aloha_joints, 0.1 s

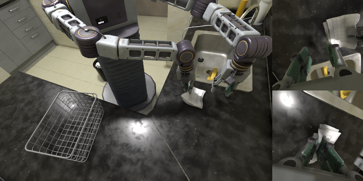R joints 83 -15 -98 51 -96 69 -67, 591 256 803, 15 15 -98, 68 70 21, 9. L joints 69 43 -63 66 76 -97 -24, 682 361 848, -7 -8 -99, -68 -73 11, 50. Torso joints 269. Camera 950 -80 1408, -61 10 -78, 34 93 -14
[1.203, 0.748, -1.091, 1.150, 1.332, -1.695, -0.414, 0.45, 1.446, -0.265, -1.717, 0.897, -1.684, 1.202, -1.174, 0.08, 0.269]

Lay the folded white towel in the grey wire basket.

[1.203, 0.748, -1.092, 1.151, 1.332, -1.695, -0.414, 0.45, 1.512, -0.176, -1.688, 1.055, -1.702, 1.177, -1.102, 0.05, 0.270]
